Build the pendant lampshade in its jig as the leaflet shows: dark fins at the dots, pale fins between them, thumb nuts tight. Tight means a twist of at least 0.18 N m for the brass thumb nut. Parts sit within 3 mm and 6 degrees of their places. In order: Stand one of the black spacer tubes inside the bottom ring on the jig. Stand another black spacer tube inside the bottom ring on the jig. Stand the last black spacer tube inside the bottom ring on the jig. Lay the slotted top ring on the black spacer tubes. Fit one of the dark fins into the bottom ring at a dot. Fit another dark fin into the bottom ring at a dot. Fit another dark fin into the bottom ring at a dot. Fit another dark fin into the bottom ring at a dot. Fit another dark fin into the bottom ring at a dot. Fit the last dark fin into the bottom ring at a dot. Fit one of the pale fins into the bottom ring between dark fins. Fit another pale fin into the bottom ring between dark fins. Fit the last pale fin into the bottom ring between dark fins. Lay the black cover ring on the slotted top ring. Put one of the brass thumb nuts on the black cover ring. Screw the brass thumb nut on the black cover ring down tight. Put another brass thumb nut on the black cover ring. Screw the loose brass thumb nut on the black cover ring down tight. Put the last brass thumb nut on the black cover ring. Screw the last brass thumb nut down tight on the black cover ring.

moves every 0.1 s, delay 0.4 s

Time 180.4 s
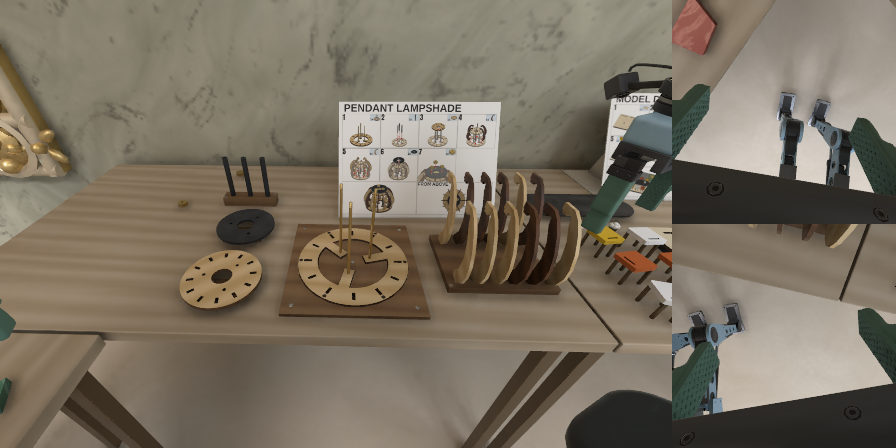C536 R593553330500600500591500542110e632499263 L409557283500600501591500542110e376515215 E475537

hold
R500497500e502502501 L500497500e498505502
R500491500e506503503 L500490500e497511506
R500483500e508500504 L501483500e497510508
R500476500501500500500e507495504 L501476500501500500500e499505508
R500473500e505491504 L500473500e501500508
R500476499e504489504 L500476500e502495507
R500479500e504488504 L500478500e503492505
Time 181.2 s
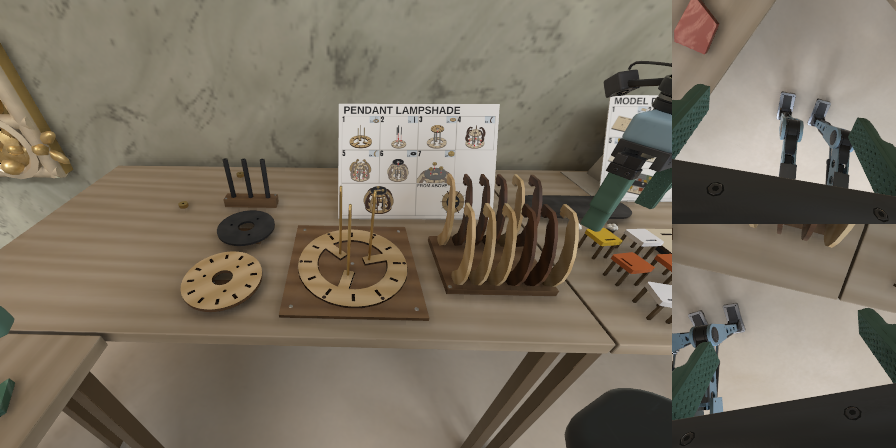C536 R593552331500600500591500542110e634503265 L409556284500600501591500542110e375522218 E475537

R500480500e503487503 L500480500e503491504
R500481500e503488503 L500482500e504492504
R500485500e503489505 L500486500e504495504
R500492501499500500500e503493505 L500493501499500500500e504498503
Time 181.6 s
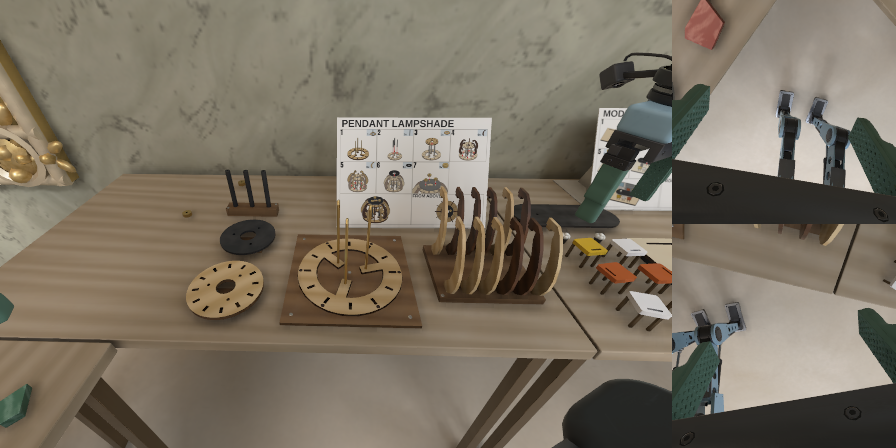C536 R592551333500600501591499542110e634508270 L408555286500600502591499542110e374530223 E475537

R500499501e502500504 L500500501e502501502
hold
hold
L500498499
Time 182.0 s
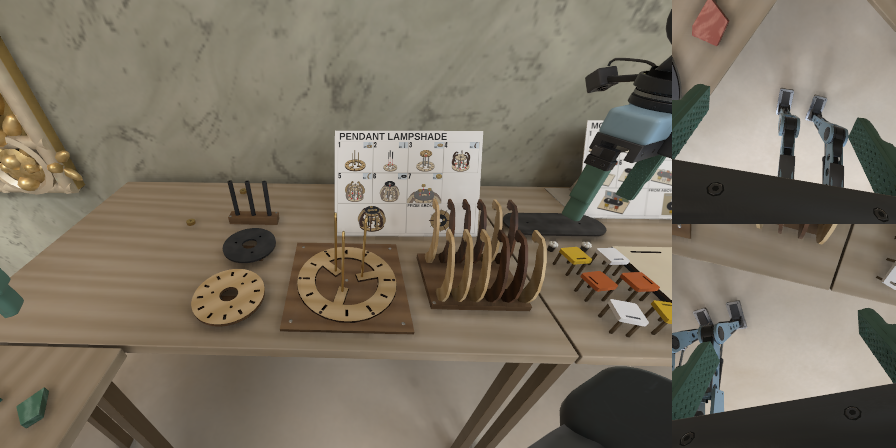C536 R590554337500600500591499542110e634513275 L406558290500600502591499542110e374537228 E475536

hold
B502500498
B510499491
B522497480
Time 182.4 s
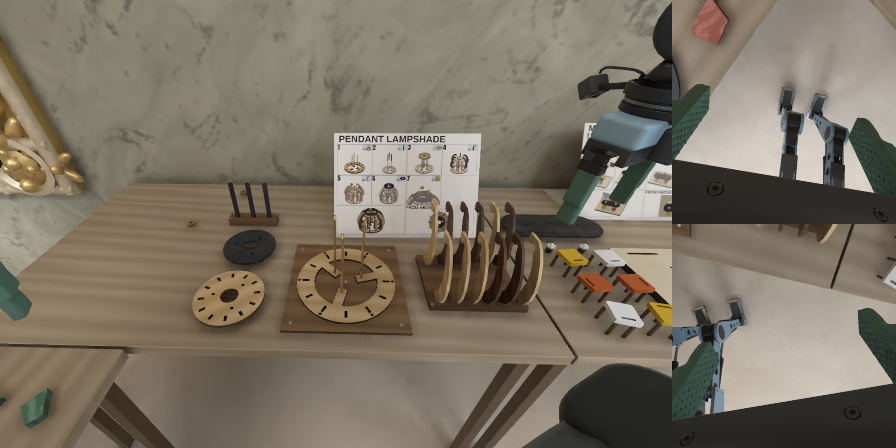C536 R590554337500600500591500542110e634514276 L406559290500600501591500542110e374538228 E475537

B534495468
B544493459
B552491452
B558490446
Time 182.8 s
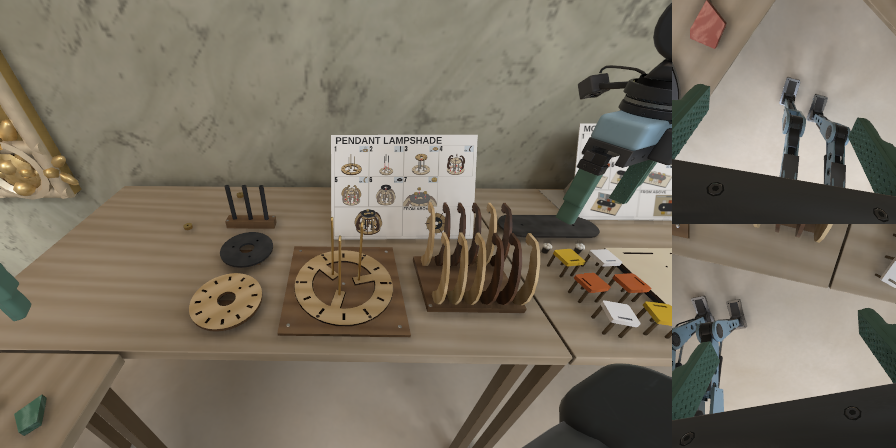C536 R590554337500600501591500542110e634514277 L406558290500600502591499542110e374538229 E475536

B561490442
B563489440
B561489443
B558490446
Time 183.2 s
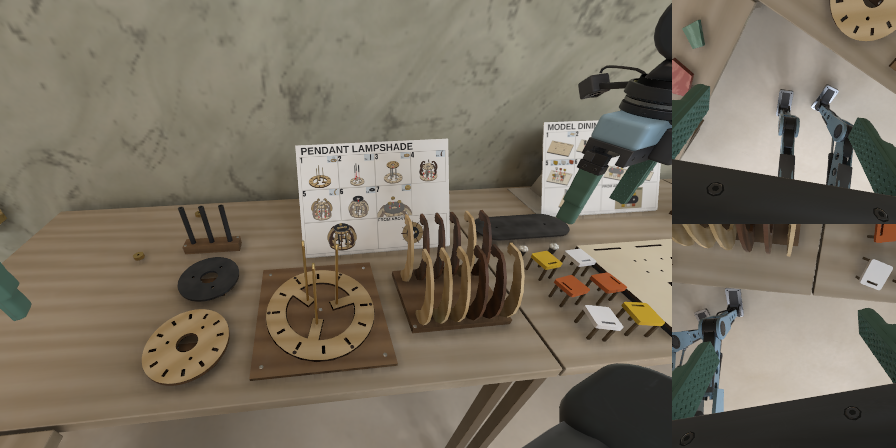C536 R590554337500600500591500542110e634514276 L406559290500600501591500542110e374538228 E475537

R501500499 B551491451
B544493458
B534495468
B524497477
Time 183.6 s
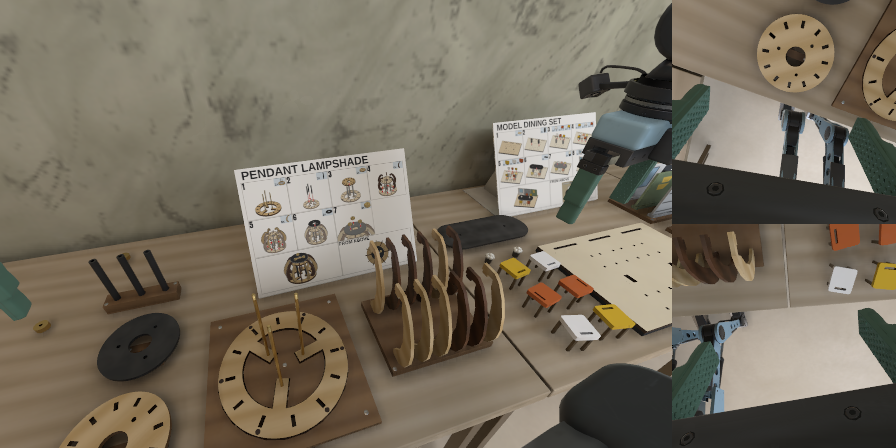C536 R590554337500600500591500542110e635514275 L406559290500600501591500542110e375538228 E475537

B512498488
hold
hold
hold
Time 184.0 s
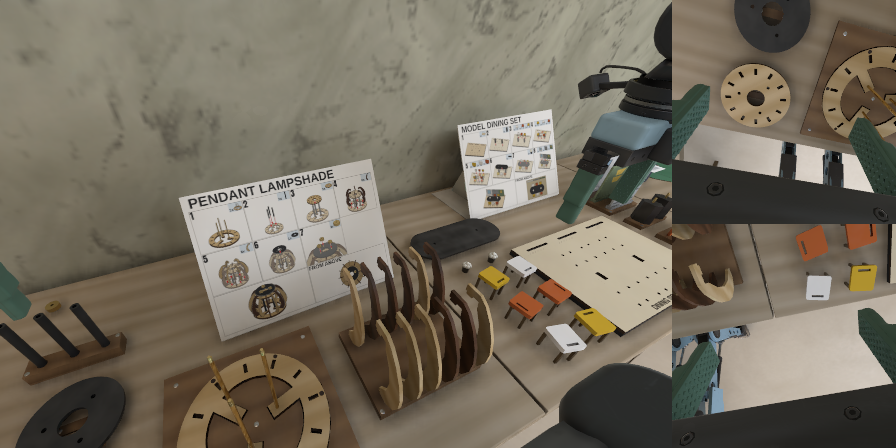C536 R590554337500600500591500542110e635514275 L406559290500600501591500542110e375538227 E475537

hold
hold
hold
hold
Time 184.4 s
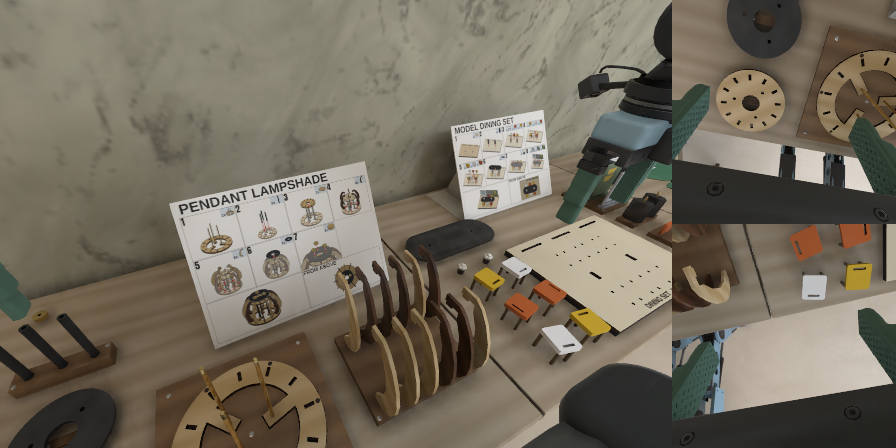C536 R590554337500600500591500542110e634514276 L406558290500600501591500542110e374538228 E475537

hold
hold
hold
E510509
